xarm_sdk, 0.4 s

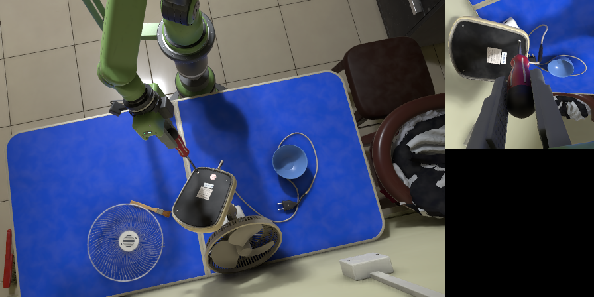R 348 -20 383, 39 32 -86, -91 1 -41, 24. Camera 525 87 1193, -19 1 -98, 4 100 0
arm.set_servo_cartesian([348.5, -19.7, 383.2, -154.6, 17.2, -82.5])
arm.set_gripper_position(197)

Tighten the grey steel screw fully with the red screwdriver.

arm.set_servo_cartesian([348.2, -18.8, 380.2, -179.0, 31.0, -142.2])
arm.set_gripper_position(0)
